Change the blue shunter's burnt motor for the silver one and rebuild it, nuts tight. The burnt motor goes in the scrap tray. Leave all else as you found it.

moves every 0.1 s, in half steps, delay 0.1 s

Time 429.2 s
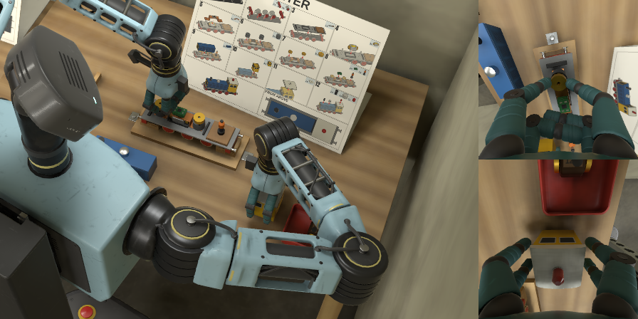C557 R531853454500600500464500407078t518453631i519547631m481547631r481453631e559785383 L477839499500600500562500578018t518518631i519484632m481519581r481488604e408754509

L478500491500648500500e479514511
L476498495500648500500e477512510
L475500499498648499500e475512509
L475500503498648499500e475516509
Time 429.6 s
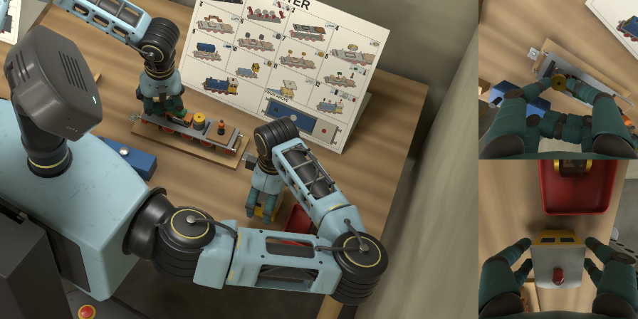C557 R531853454500600500464500407078t518453631i519547631m481547631r481453631e559785383 L473839498499600500600501497018t518518631i519484632m481519581r481488604e403757512

L476500508498648499500e473514509
L478498513500648500500
L481498516500648500500
L486500518500648500500
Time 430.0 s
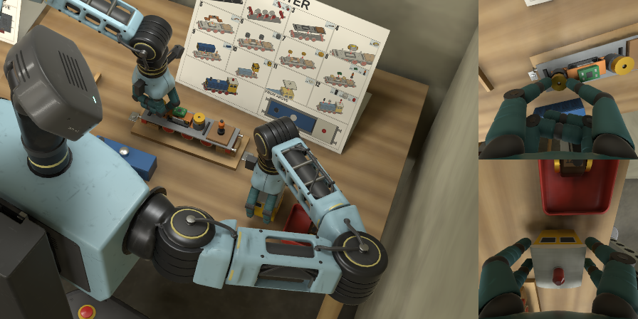C557 R531853454500600500464500407078t518453631i519547631m481547631r481453631e559785383 L470839500500600500565500424018t518518631i519484632m481519581r481488604e399759513

L490500520500648500500
L494500521500648500500e490514505
L498500521500648500500e492510503
L503498520500648500500e501514503
